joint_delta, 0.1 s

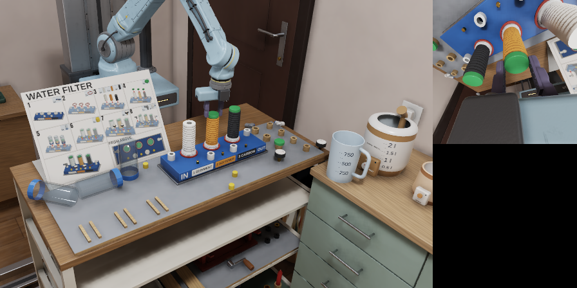R joints -19 37 -7 99 -9 52 10, 569 127 981, -1 -1 -100, -25 -97 1, 36. Torso joints 567. Base. Camera 1547 -616 1584, -69 52 -51, 58 81 5

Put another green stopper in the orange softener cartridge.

R501504501500502495501490
